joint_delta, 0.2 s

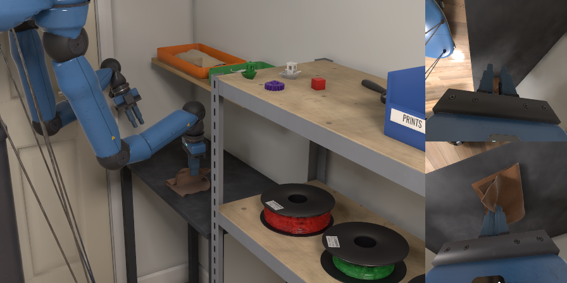R joints -14 13 93 7 -101 23, 516 -82 69, 6 13 -99, 12 98 14, 4. L joints 20 1 119 26 -109 -101, 463 252 150, 29 -34 -89, 95 1 31, 17. Torso joints 677. Base. Camera -367 -1725 899, 47 81 -36, 86 -50 0

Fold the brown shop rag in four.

R505504487505504485501 B500500500
